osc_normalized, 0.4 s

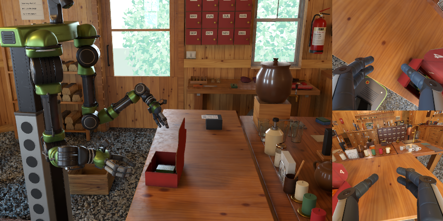R 484 -396 1057, 95 2 -30, 2 -100 -1, 40, tips 0 -29 145, 12 28 147, -12 28 146. L 492 261 996, 41 7 -91, 57 -80 19, 60, tips 0 39 145, 12 -38 147, -12 -38 147. Base. Camera 835 -1498 1650, -18 94 -30, 98 18 -1

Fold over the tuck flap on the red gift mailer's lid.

[0.145, 0.537, 0.163, -0.005, -0.103, -0.006, 0.36, 0.000, 0.000, 0.000, 0.000, 0.000, 0.000, 0.000, 0.000, 0.000, -0.002, 0.005, 0.000, 0.000, 0.000, 0.000, 0.04, 0.000, 0.000, 0.000, 0.000, 0.000, 0.000, 0.000, 0.000, 0.000, 0.000, 0.000, 0.000]
